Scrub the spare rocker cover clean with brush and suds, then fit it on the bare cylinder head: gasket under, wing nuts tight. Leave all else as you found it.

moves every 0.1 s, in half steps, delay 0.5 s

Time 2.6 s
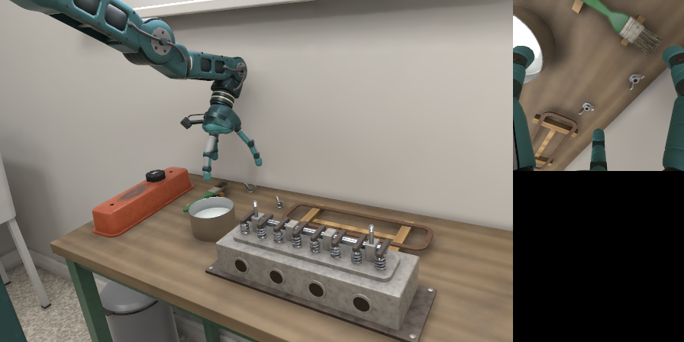C522 R475595501500600500553500585148t500416653i573542653m427542653e446512468

hold
R503506510506500495500t500506500i495497500m505497500
R505516526515498488500t500512500i490494500m510494500
R504524534520496484500t500511500i490494500m510494500
R502524534526496479500t500508500i491495500m509495500
R495514525528496477500t500506500i491495500m509495500
R487502511528498477500t500505500i491495500m509495500
R482488500530498477500t500506500i491495500m509495500
R475474491532496476500t500507500i491495500m509495500
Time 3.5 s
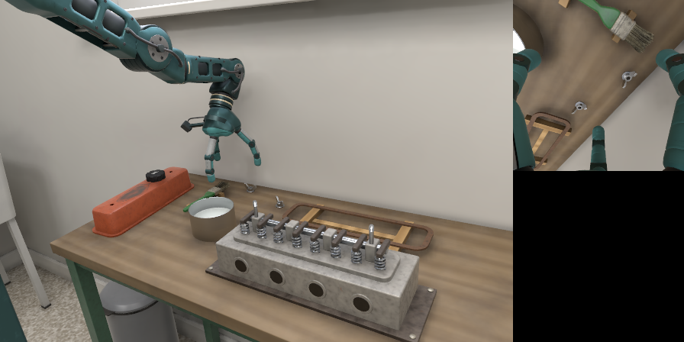C522 R476598505507599509551488585130t500427653i563537653m437537653e443517465

R467464475532496476500t500508500i490494500m510494500
R462454462530498477500t500508500i490494500m510494500
R458448444528498479500t500508500i490494500m510494500
R454448427522496481500t500508500i490494500m510494500
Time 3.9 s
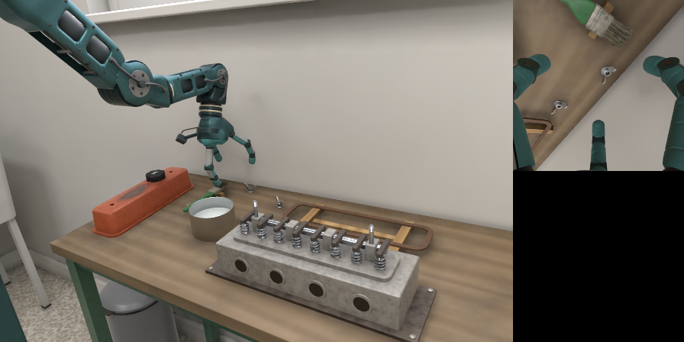C522 R475599509522594527546466582111t500434653i554531653m446531653e434530456

R456456412514494482500t500508500i489494500m511494500
R461466406510494485500t500510500i489494500m511494500
R471476417507496487500t500512500i489493500m511493500
R479486438503498492500t500512500i490494500m510494500
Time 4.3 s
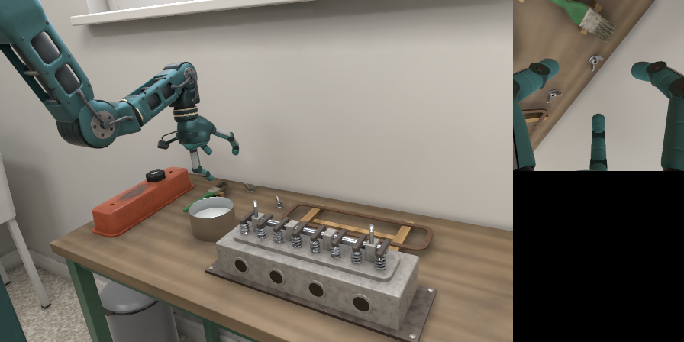C522 R467590503536580547536441572086t500443653i542524653m458524653e419544437

R488494463t500513499i494497499m506497499
R494498487500500498500t500513499i496498499m504498499
Rt500503499i495497498m505497498
Rt500510496i483490493m517490493
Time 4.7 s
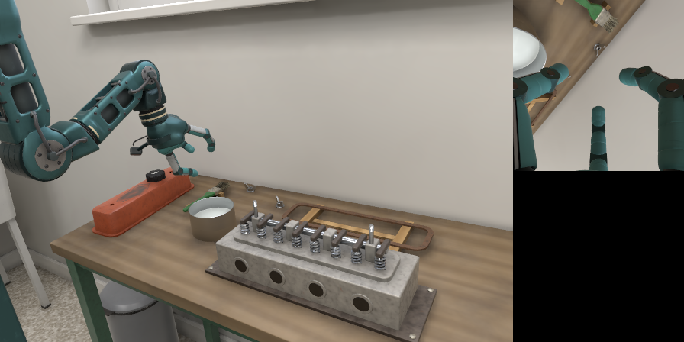C522 R458581484543570557525430567059t500455653i529517653m471517653e404549414

Rt500504500i500500501m500500501
Rt500502501i505503502m495503502
R500496500t500500502
R500486500e500486500
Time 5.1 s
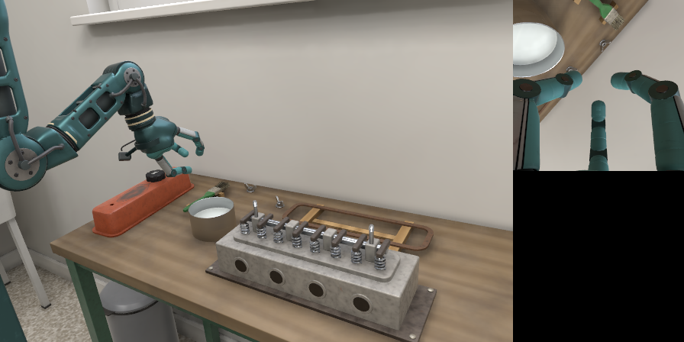C522 R456579477545568558523429566036t500471652i522512652m478512652e397549405

R500476500e500474500
R500478500e500474500
hold
hold
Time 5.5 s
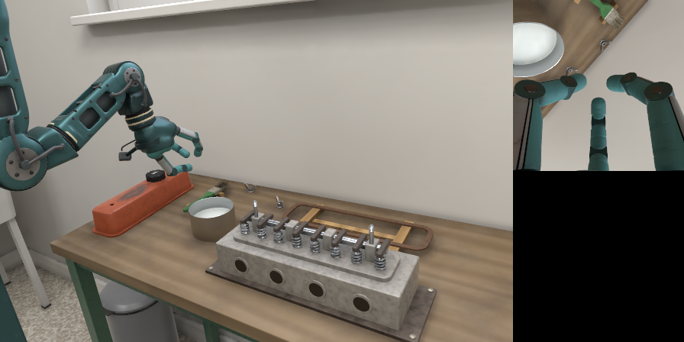C522 R456579477545568558523429566029t500475652i519511652m481511652e397549405

hold
hold
B499500499
B491500494
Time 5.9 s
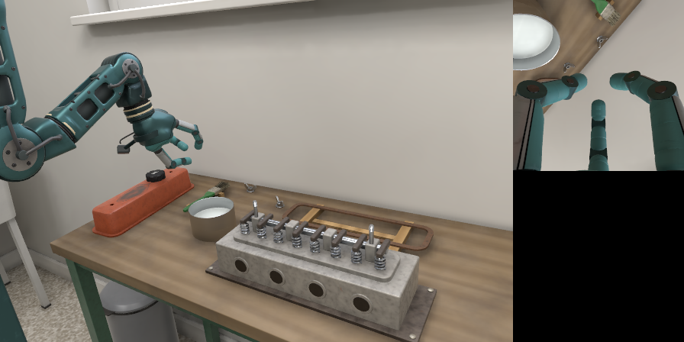C522 R456575477545568558523429566032t500476652i521512652m479512652e397545405

B476500485
B461501476
R494494489 B451501468
B446502466
B445502466
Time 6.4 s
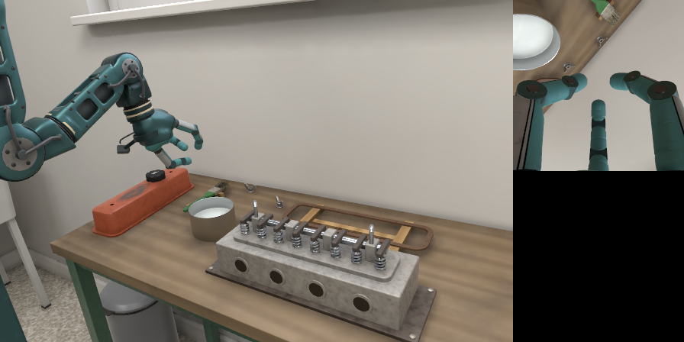C522 R456575477545568558523429566032t500476652i521512652m479512652e397545405

B450501469
B460501475
B473501482
B488500492
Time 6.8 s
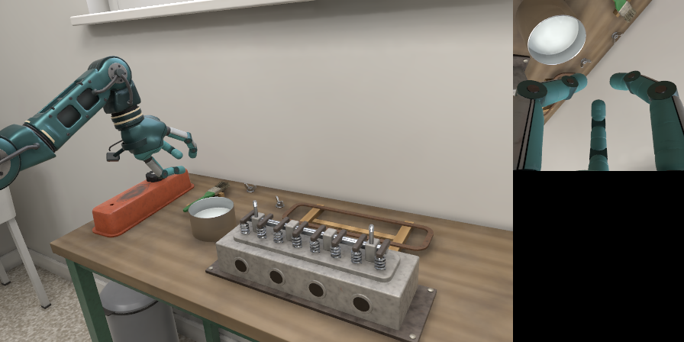C522 R453576461549568554527429565032t500476652i521512652m479512652e390545392

B498500494
B502500483
B501500466
B500500452
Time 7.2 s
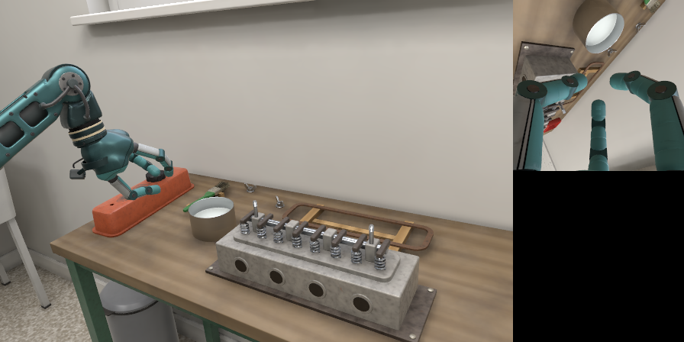C522 R445575434554568550533428561032t500476652i521512652m479512652e375545372

R498498494 B500500441
B500500434
B500500430
B500500428
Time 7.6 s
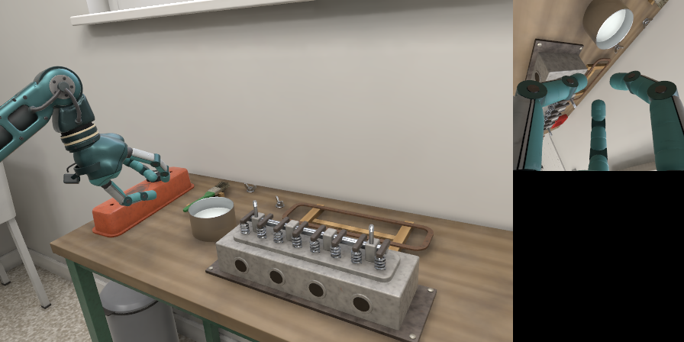C522 R447575431556568548535429560032t500476652i521512652m479512652e375545372

B500500430
B500500435
B500500443
B500500454
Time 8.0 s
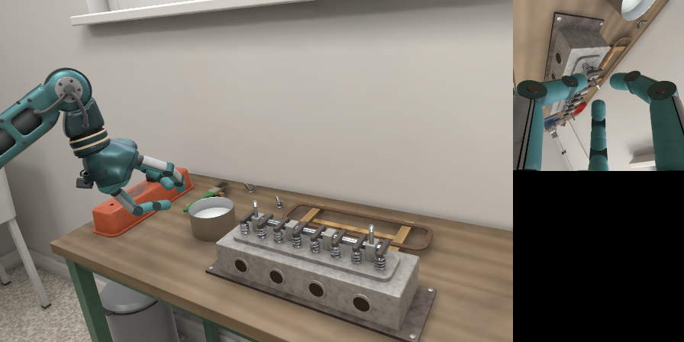C522 R457575416563568538545429554032t500476652i521512652m479512652e377545371

B500500467
B500500481
R500500503 B501500495
B505500509
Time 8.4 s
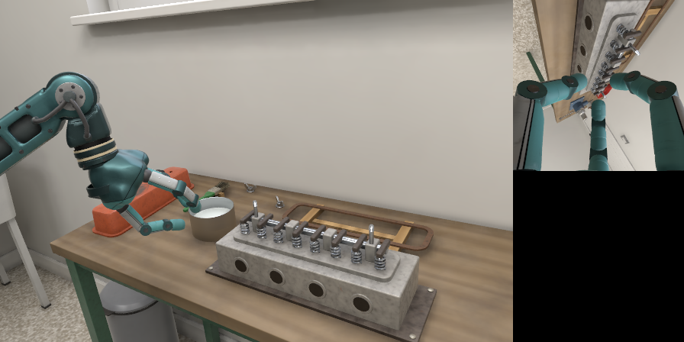C522 R467575397569568524555429543032t500476652i521512652m479512652e378545368

B513500522
B521501534
R506502506 B528501544
B535502552
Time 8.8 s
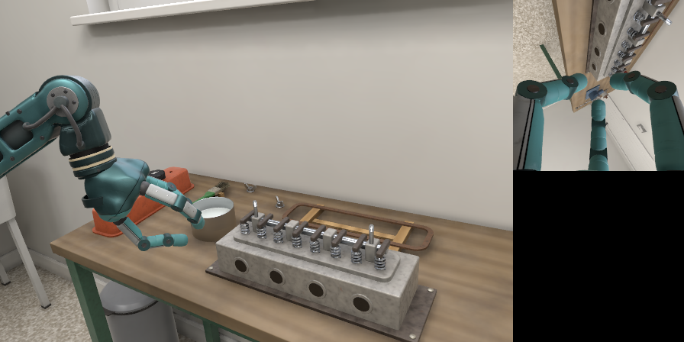C522 R470575385572568516560429537032t500476652i521512652m479512652e379545367

B540502561
B544503567
B546503572
B548504574
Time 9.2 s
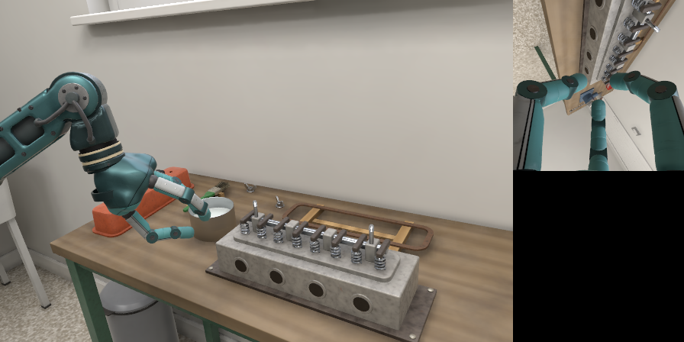C522 R473575395570568521557428541032t500476652i521512652m479512652e386545371

B549504575
B549504574
B547503570
R498500501 B543503565
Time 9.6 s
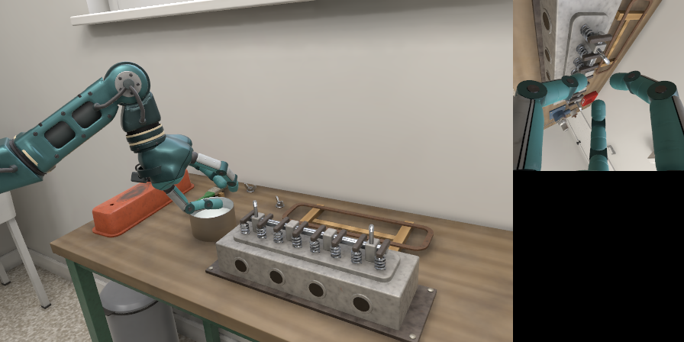C522 R482575423565568534548429551032t500476652i521512652m479512652e402545383

B539503560
B534502552
B527502540
B520501531
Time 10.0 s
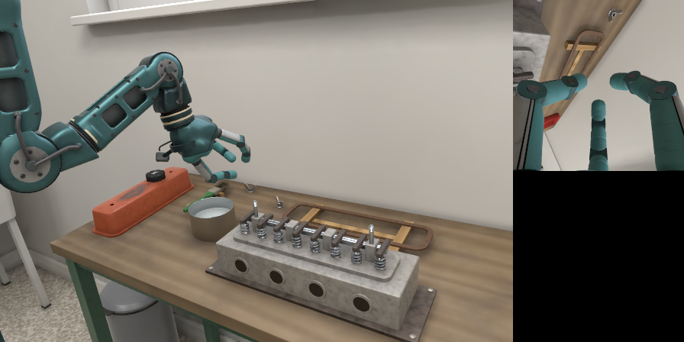C522 R485575457555568548535429561032t500476652i521512652m479512652e416545399

R500498496 B513501520
hold
R500498496
hold
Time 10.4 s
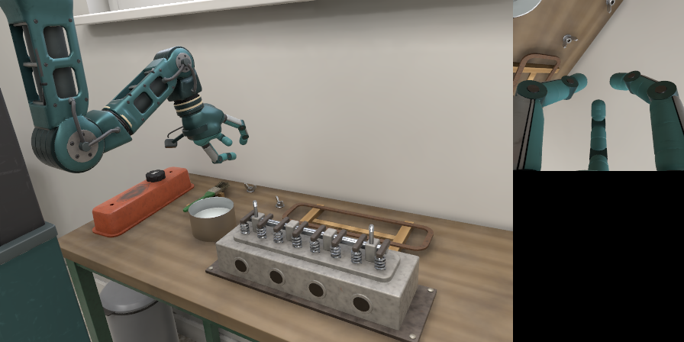C522 R482575481547568556525429566032t500476652i521512652m479512652e422545410

hold
hold
hold
hold
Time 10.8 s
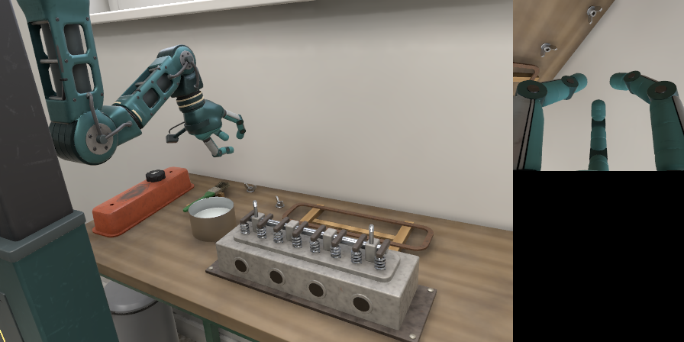C522 R480575490543568559520429567032t500476652i521512652m479512652e424545415

R500500498
hold
hold
R494510504500512506500 B500500500
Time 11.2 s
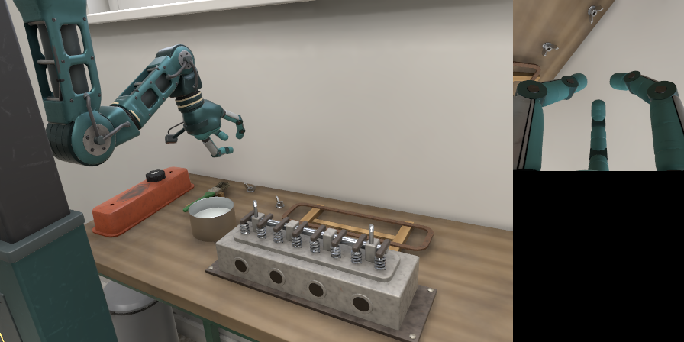C522 R480575489543568559520429567032t500476652i521512652m479512652e424545415

R487522509501526514500
R479532514503540520500
R471540516504554526500
R467542518502562530500
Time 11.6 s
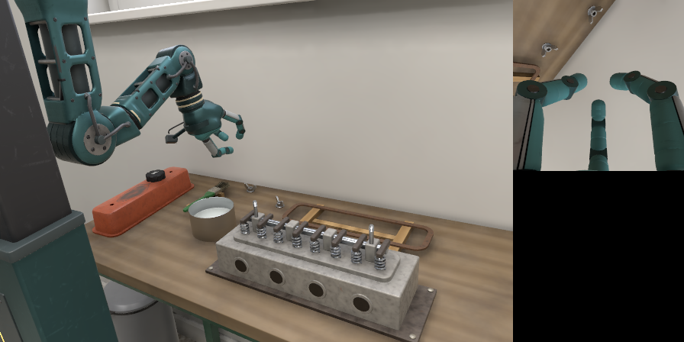C522 R480575490543568559520429567032t500476652i521512652m479512652e424545415

R465542519502564534500
R465538519501566536500
R465534519497568540500
R465530521495568542500
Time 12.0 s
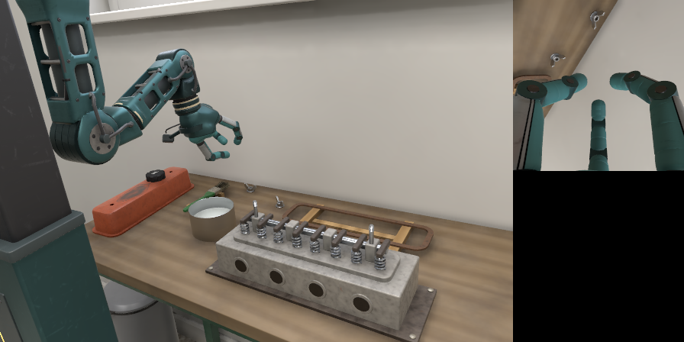C522 R477581492548572550543431558032t500476652i521512652m479512652e427545418

R465528521495568542500
R467524518497566542500
R471522516499566542500
R475524514501564542500
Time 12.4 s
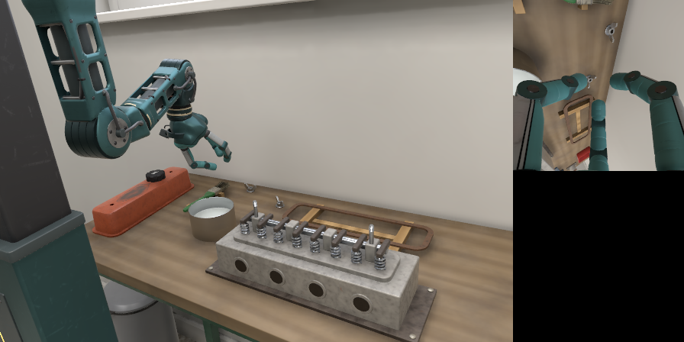C522 R470589495548582530577444531032t500476652i521512652m479512652e430545424

R477528514503558538500
R485530509502540526500
R492528505501522514500
R496518502500510506500
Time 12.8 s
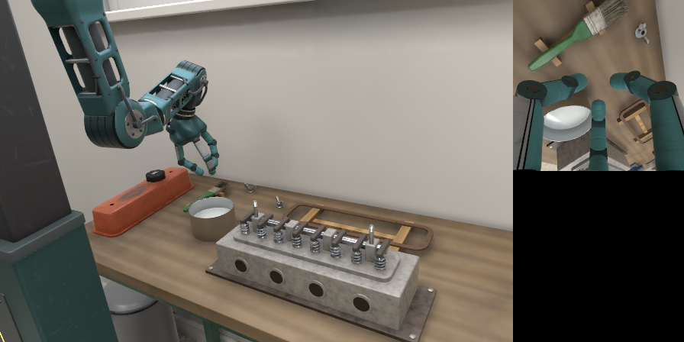C522 R460596499525597504595476481032t500476652i521512652m479512652e435544435

R498508500
hold
hold
hold
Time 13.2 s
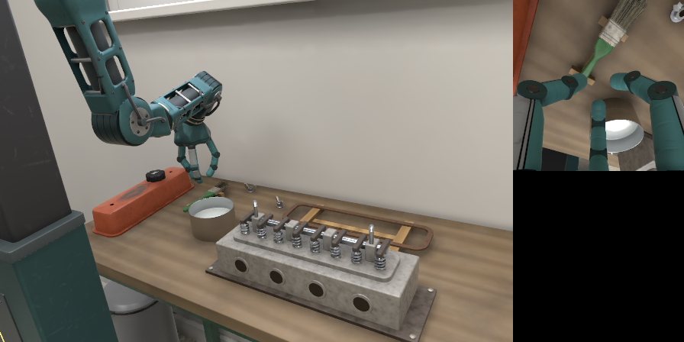C522 R456602501503600500586498448032t500476652i521512652m479512652e436544435

R502520500
R502542500
R502552502
R500552502502500500500
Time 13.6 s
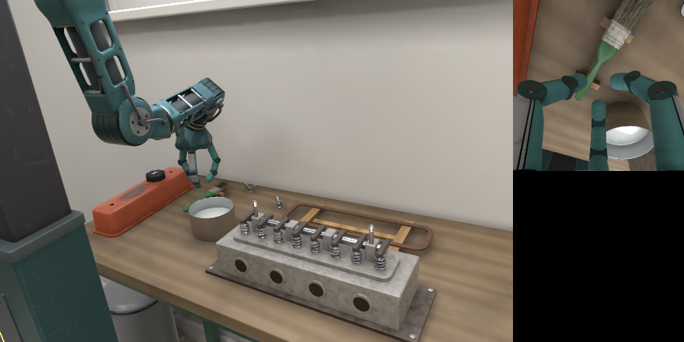C522 R455604502500600500583500444032t500476652i521512652m479512652e436544435

R500542500
R500530498
R500516500
R500504500
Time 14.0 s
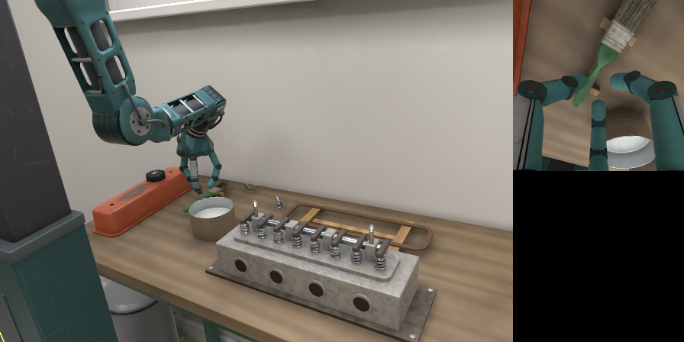C522 R455610502500600500583500445032t500476652i521512652m479512652e437544435

hold
hold
Rt500508500
Rt500513500
